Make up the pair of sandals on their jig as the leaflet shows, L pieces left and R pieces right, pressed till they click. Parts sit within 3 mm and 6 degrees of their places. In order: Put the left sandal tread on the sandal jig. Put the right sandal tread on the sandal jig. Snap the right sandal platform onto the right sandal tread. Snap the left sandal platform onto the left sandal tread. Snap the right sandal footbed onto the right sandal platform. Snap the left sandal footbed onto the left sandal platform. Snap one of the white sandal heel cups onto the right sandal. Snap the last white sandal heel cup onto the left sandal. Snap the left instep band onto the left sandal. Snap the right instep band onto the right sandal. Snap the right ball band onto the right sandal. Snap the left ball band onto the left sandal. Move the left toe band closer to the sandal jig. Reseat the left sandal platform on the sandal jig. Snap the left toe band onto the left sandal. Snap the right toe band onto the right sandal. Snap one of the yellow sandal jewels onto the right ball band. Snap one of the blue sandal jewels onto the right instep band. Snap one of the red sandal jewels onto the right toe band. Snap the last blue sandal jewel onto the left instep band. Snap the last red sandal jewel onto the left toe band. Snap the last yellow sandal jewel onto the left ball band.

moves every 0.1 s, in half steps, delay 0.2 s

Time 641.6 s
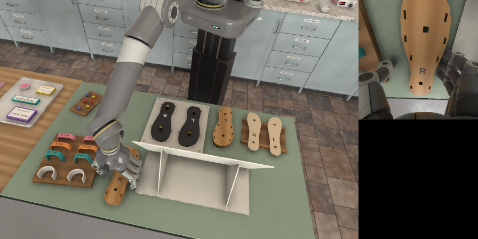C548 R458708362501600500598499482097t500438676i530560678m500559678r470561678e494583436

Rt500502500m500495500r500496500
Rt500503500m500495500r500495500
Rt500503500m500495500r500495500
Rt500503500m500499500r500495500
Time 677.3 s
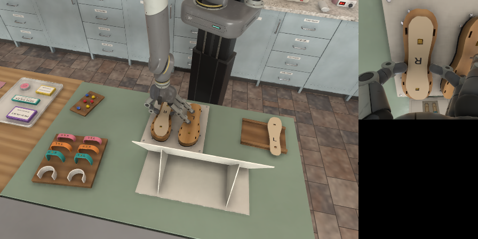C548 R498701438505600500598495481049t500462660i530623659m500535661r470619662e494534451

R500496488500500508500
hold
Rr500501499
hold
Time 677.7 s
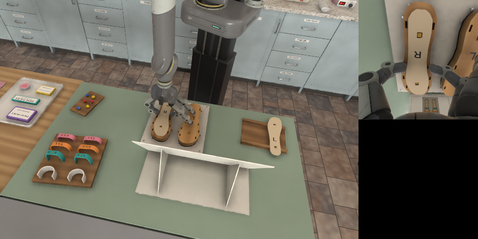C548 R498700435500600500598500481049t500463659i530624657m500535661r470624657e502533447

Rt500504499m500496499
Rt500512499m500488499
Rt500511499m500489499
Rt500507499m500494499
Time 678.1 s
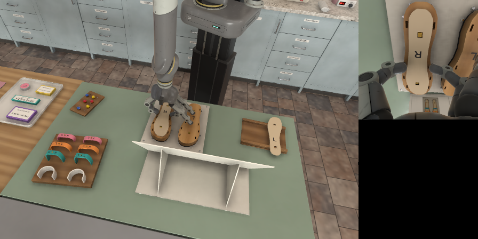C548 R498700435500600500598500481045t500464659i530624657m500533661r470624657e502533447

R500500500t500504500m500496500
Rt500502500m500498500
Rt500502500
Rt500500499i500499501m500497499r500499501
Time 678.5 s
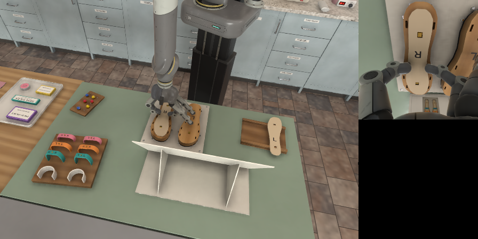C548 R498700435500600500598500481027t500473658i530624657m500524660r470624657e502533447

R500502500t500501499i500501500m500499500r500501500
R500510500t500501500
R500518500m500501500
R500522500m500501500
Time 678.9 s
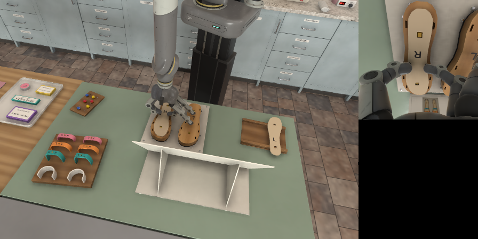C548 R498701435500600500598500481024t500475658i530625656m500522660r470625657e502533447

R500522500
R500522500
R502520500t500501501i500499500m500497501r500497502
Rt500503500i500496504m500494500r500493506
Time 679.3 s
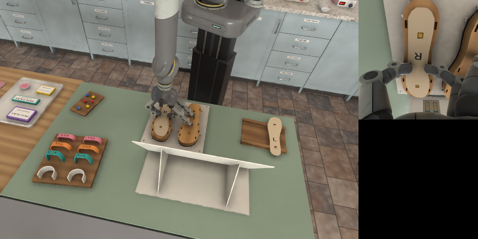C548 R498703435499600500598501481024t500475656i530624658m500523658r470625657e504536444

Rt500504500i500492507m500493499r500493506
R502516500r500494505
R500496500t500499503i500496503m500499502r500498502
R508472500500504498500t500491504i500499500m500511506r500502498
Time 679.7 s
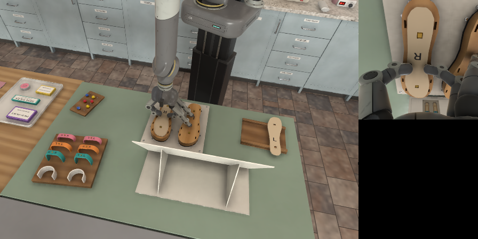C548 R498703435500600500598500481018t500477655i530620661m500519656r470620661e503536444

R534458495500524500500t500484506i500505495m500518507r500506495
R559458490500544500500i500508493m500516505
R576472487500554500500t500490503
R578484488500556500500r500501499
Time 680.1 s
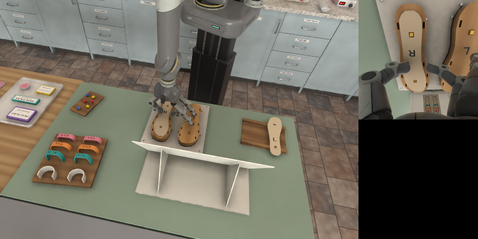C548 R505696434500600500593500463044t500466661i530621660m500533663r470624658e508529447

R576492489502556500500
R578494490502556500500
R578496488500556500500
R578500488498556500500
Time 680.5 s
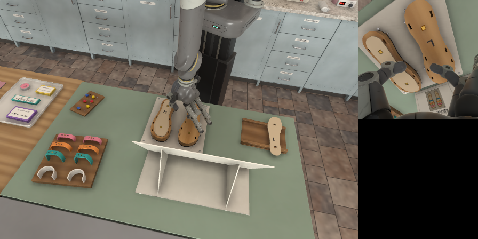C548 R523693431500600500568500426053t500461662i530624657m500537664r470624657e525526442

R578500488500556498500
R576500487500556498500
R576500487500554500500
R578500488500554500500
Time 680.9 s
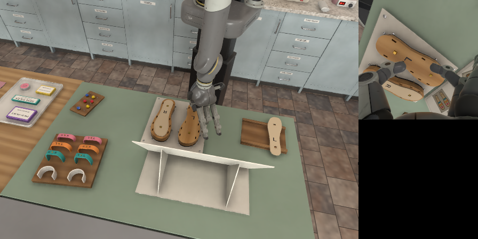C548 R540693428500600500529500404053t500461662i530624657m500537664r470625657e540526440

R578500488498556500500
R576500487498556500500
R576500487500554500500
R578502490500554500500
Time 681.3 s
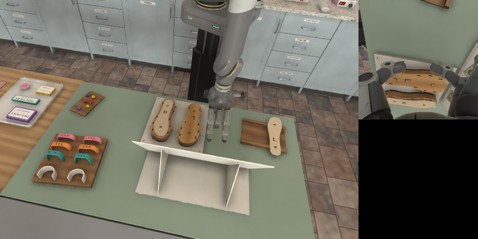C548 R558693425500600500485500401053t500461662i530624657m500537664r470625657e556526441

R580502488500556500500
R578500488500556500500
R576500487498554500500
R576500489498554500500
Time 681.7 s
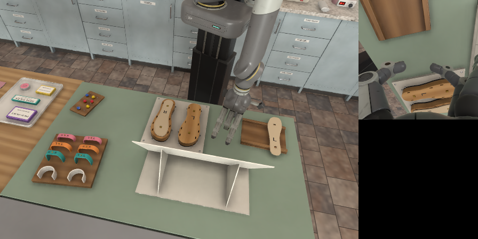C548 R575693423500600501444500417053t500461662i530624657m500537664r470625657e574528445

R578500490500556500500
R578500488500556500500
R578502488498556500500
R576504487498554500500
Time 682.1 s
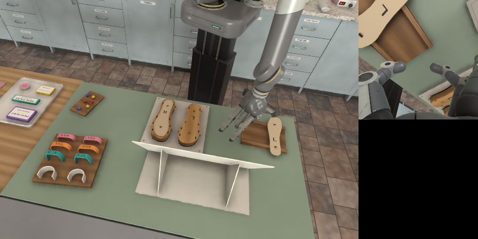C548 R593693420500600501413500450053t500461662i530624657m500537664r470625657e591531452

R576506487500554500500
R578508488500556500500
R578514488498556500500
R572520488498552500500
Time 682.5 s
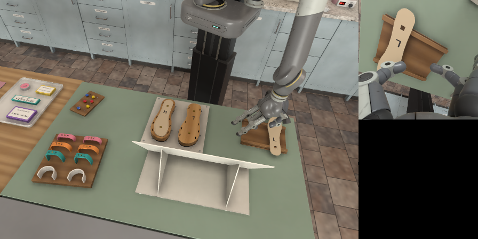C548 R608694417500600501401500486053t500461662i530624657m500537664r470625657e604536460

R553526492498538500500
R529530496498522500500
R511518496500510500500
hold
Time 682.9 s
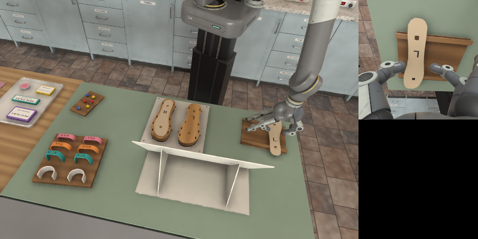C548 R622700415499600500403499522053t500461662i530624657m500537664r470625657e619548468

R502500500
hold
R500502500
R498518500498500498500
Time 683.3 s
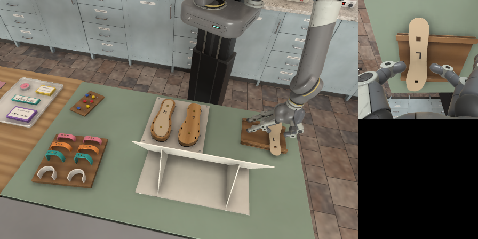C548 R623701415499600500403499524053t500461662i530624657m500537664r470625657e619549468

R500534502
R500534502
R500528500
R500514500
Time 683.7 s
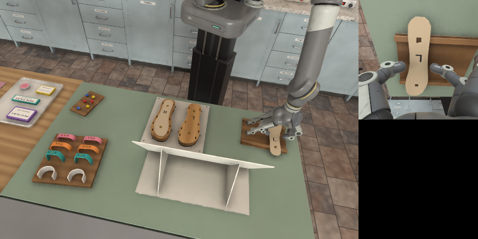C548 R623707415500600500403500524053t500461662i530624657m500537664r470625657e619553466

R498504502
hold
hold
Rt500504496m500496496
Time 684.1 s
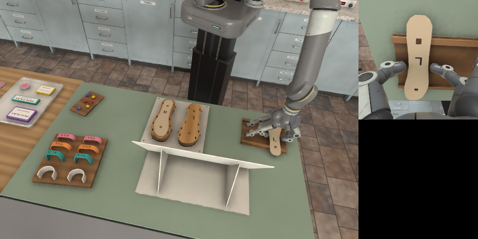C548 R623709415500600500403500523053t500461662i530624657m500537664r470625657e619554465

R500500498t500506496
R498498498m500496497
Rm500497499
Rm500495500
R500500500m500495500
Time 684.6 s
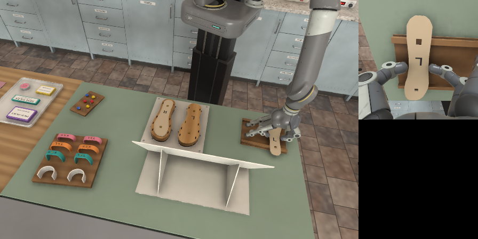C548 R623709415500600500403501523043t500466658i530624657m500533660r470625657e619554465

Rt500503501m500495500
Rt500506501m500495500
Rt500502500m500498499r500499500
Rt500503498i500496503m500495497r500496503
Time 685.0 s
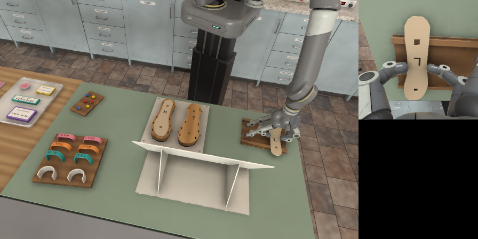C548 R623709415500600500403501523038t500467658i530624657m500528660r470625657e619554465

Ri500493506m500494497r500493506
Rt500504498i500493506r500494505
Ri500493505r500493506
Ri500492506r500492506
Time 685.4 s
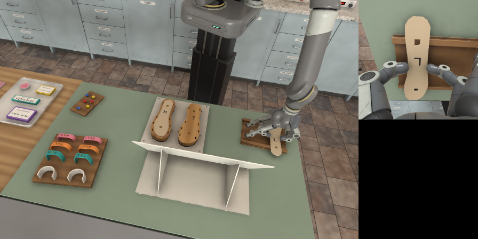C548 R623709415501600500403501523037t500467658i530620661m500528660r470620661e619554465

Ri500492505r500492505
R500498502500498500500
R496480501500496500500i500497502r500496502
R489460502500490500500
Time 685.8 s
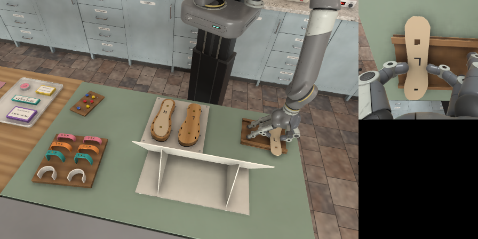C548 R623709415500600500403501523037t500467658i530610668m500528660r470610668e619554465

R470454506500472500500
R451460508500454500500t500505498i500497502m500494498r500497502
R445472509500446500500i500494503m500493498r500495503
R445482509502446500500t500506498i500492504m500492498r500494504
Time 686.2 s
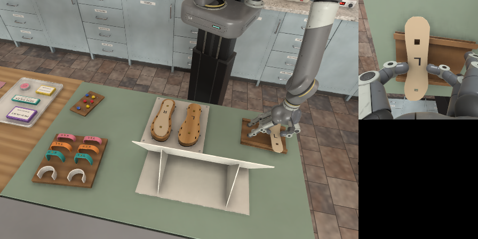C548 R618701416501600499400501507037t500468658i530609669m500528660r470608669e613544463

R445488511502446500500i500492504m500492497r500493504
R445490511500446500500i500494503r500493504
R443492511500446500500i500495503r500493503
R443494511502446500500
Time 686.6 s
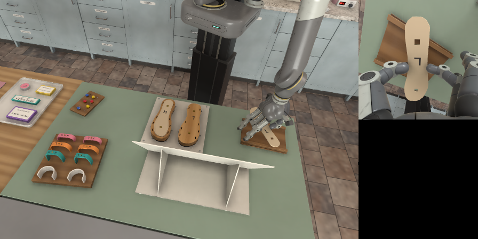C548 R606697418501600499406501465037t500468658i530600673m500528660r470601673e600536455

R445498511502448500500i500497502
R445498509502448500500
R445498511502446500500
R445500511502446500500
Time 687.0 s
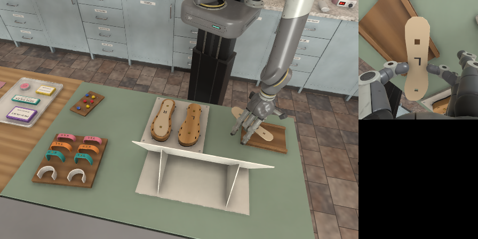C548 R595696420501600500426500433037t500468658i530597675m500528660r470595676e590533450

R445500511500446500500
R445500511500448500500
R443498509500448500500
R443500509502446500500
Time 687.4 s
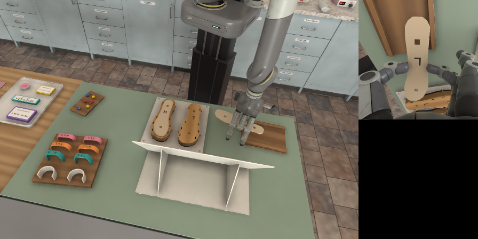C548 R581696423500600500466500406037t500468658i530595676m500528660r470595676e574530443

R445500511502446500500
R445500511500446500500
R443500511500446500500
R445500511500448500500
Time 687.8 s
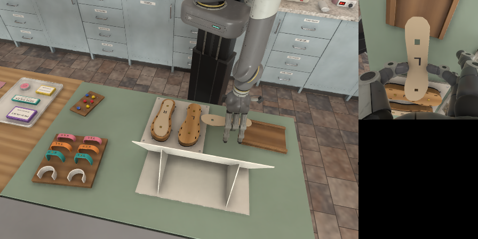C548 R570696424500600501502501400037t500468658i530595676m500528660r470595676e565529441

R445500511500448500500
R445500509500446500500
R445500509500446502500
R445502511500446502500
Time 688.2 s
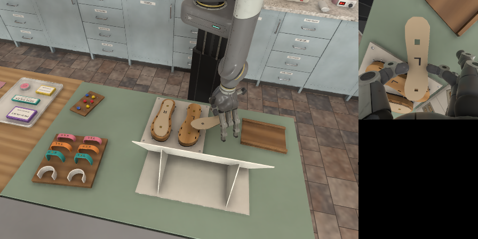C548 R556696427500600501549500413037t500468658i530595676m500528660r470595676e552529439

R445502511500446500500
R443502511502448500500
R443506511502448502500
R447508509500448502500
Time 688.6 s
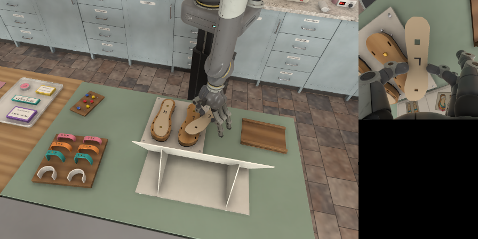C548 R543696429500600500581500441037t500468658i530595676m500528660r470595676e542529438

R457512510500456500500
R466514507500468500500
R479510504500484500500
hold
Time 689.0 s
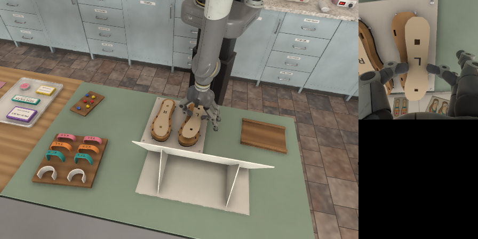C548 R533699432500600501597501474037t500468658i530595676m500528660r470595676e536531437

R502500500500500502500
hold
R500498500500500500500
hold
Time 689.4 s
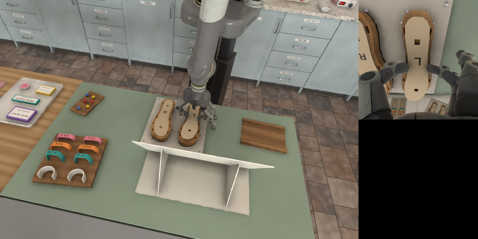C548 R531700432499600500598501479037t500468658i530595676m500528660r470595676e537532437

R500500500
hold
hold
R500504500
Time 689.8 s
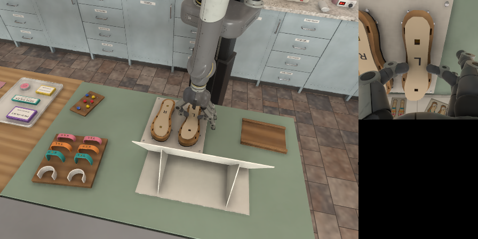C548 R531700432499600500598501479037t500468658i530595676m500528660r470595676e537532437

R500508502502500498500
R500510502
R498510500
R500510500
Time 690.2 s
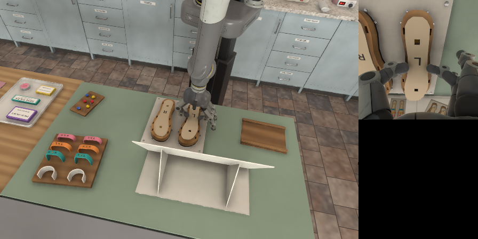C548 R531701432500600502598501479037t500468658i530595676m500528660r470595676e535533436

R500508500
hold
hold
R500502500502500500500t500505498m500494499r500499501
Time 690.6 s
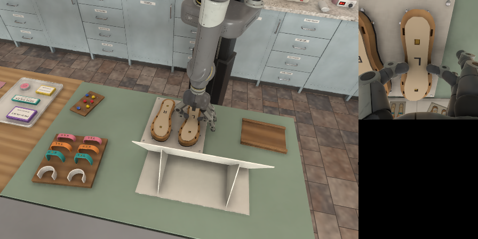C548 R531703432500600502598500479037t500468658i530595676m500528660r470595676e536535435

Rt500502499m500498499r500499500
Rt500499500m500501500r500500499
Rt500497500m500502500r500501500
Rt500496500m500504500r500501500
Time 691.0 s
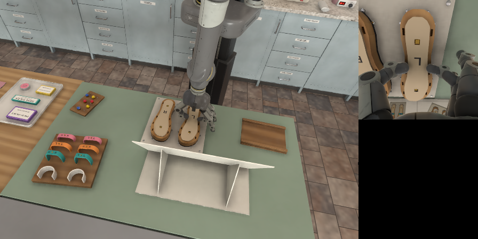C548 R531703432500600502598501479037t500468658i530595676m500528660r470594676e535535435

Rt500495500m500505500
Rt500496501i500514492m500505501r500514493
Rt500498501i500519489m500504501r500517491
R500498500i500523485r500516490
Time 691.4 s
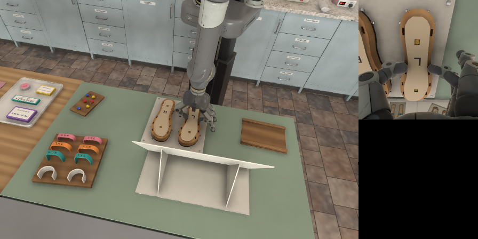C548 R531703432500600502598501479045t500464658i530596676m500532660r470596676e535535435

R498490498498500500500i500517488m500503501r500515489
R497484495i500511492r500513490
R494486489498500500500i500506495m500501500
R491490484496500499500m500500499r500505496
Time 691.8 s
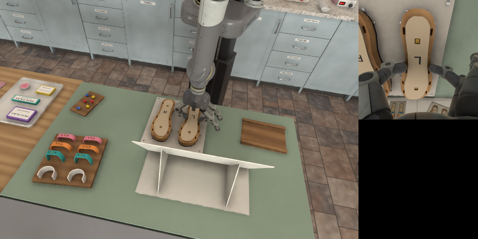C548 R531701432500600502598500479050t500462659i530622659m500535661r470619661e534533436

R494496489
Rm500499500r500501499
hold
hold
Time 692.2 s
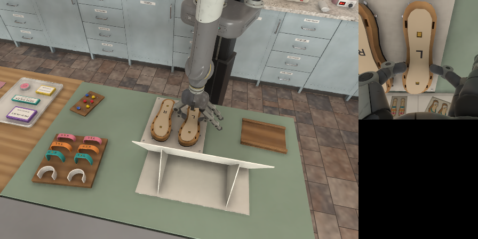C548 R530700429500600500598500479049t500463659i530624657m500535661r470624657e532532437

Rt500508499m500491500
Rt500512499m500488499
Rm500494499
Rt500506499m500494499
Rt500503500m500497500
